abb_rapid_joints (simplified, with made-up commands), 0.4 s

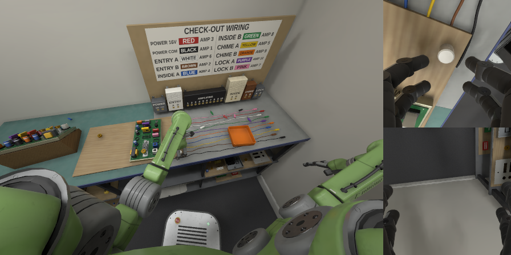R joints 56 -16 91 40 65 -154 -2, 319 -543 126, 0 0 -100, 98 20 0, 126, tips 18 -74 147, 18 74 147, -18 74 147, -18 -74 147. L joints -17 -25 87 41 52 -146 108, 440 118 46, -10 14 -98, -82 -58 0, 43, tips 18 29 146, 18 -30 147, -18 -29 146, -18 29 147. Torso joints 727. Base. Camera 108 5 707, 62 5 -79, 9 -100 0
T_ROB_R: MoveAbsJ [55.5,-15.6,90.6,40.0,65.0,-153.6,-2.3], v10, fine, tool0;
T_ROB_R: g_MoveTo 126.1;
T_ROB_R: Set_thumb [18.4,-73.8,146.7];
T_ROB_R: Set_index [18.4,73.7,146.7];
T_ROB_R: Set_middle [-18.4,73.7,146.7];
T_ROB_R: Set_ring [-18.4,-73.7,146.7];
T_ROB_L: MoveAbsJ [-16.6,-24.8,87.5,41.3,52.0,-145.9,108.4], v10, fine, tool0;
T_ROB_L: g_MoveTo 42.9;
T_ROB_L: Set_thumb [18.1,29.1,146.2];
T_ROB_L: Set_index [18.4,-29.8,146.6];
T_ROB_L: Set_middle [-18.4,-29.3,146.5];
T_ROB_L: Set_ring [-18.4,29.3,146.5];
Set_torso [726.9];
Set_base [0.0,0.0,0.0];

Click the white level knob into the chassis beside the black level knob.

T_ROB_R: Set_middle [-18.4,73.6,146.7];
T_ROB_L: MoveAbsJ [-16.5,-23.9,84.2,42.6,49.6,-143.0,106.6], v40, fine, tool0;
T_ROB_L: g_MoveTo 19.1;
T_ROB_L: Set_thumb [18.1,16.6,146.2];
T_ROB_L: Set_index [18.4,-16.2,146.6];
T_ROB_L: Set_middle [-18.4,-15.9,146.5];
T_ROB_L: Set_ring [-18.4,15.8,146.5];
Set_base [-0.1,0.2,0.0];
